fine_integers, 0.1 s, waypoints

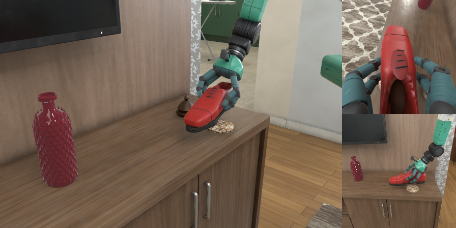R 563 55 877, 48 45 -76, 80 -58 16, 63, tips 18 -42 147, 18 37 146, -18 35 146, -18 -41 147. Camera 736 998 1231, -4 -92 -39, -100 5 -2
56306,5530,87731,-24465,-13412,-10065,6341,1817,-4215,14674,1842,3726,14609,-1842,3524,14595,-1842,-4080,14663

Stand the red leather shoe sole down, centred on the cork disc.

53786,3944,85608,-24372,-13464,-10103,4882,1844,-2468,14402,1842,989,13939,-1842,928,13910,-1842,-824,13879
